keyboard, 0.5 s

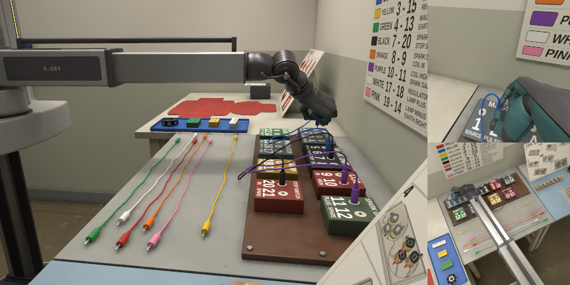R 305 237 937, 6 84 53, 97 7 -23, 0, tips 17 37 104, 19 59 104, 7 34 77, -8 30 69, -17 31 62. Base. Camera 314, -1 30 95, 100 2 0

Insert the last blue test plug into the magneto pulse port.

> d1 f12 i2
